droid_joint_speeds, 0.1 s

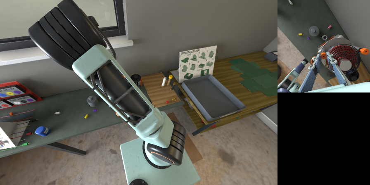R joints -46 38 -38 85 25 66 117, 544 198 1053, 0 0 -100, 92 -40 0, 24. Torso joints 410. Base. Camera -9 111 1539, 57 -20 -79, -33 -94 0

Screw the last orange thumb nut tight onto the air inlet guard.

[-0.03, 0.03, -0.04, -0.03, 0.01, 0.03, 0.23, 1.00, 0.000, 0.000, 0.000, 0.00]
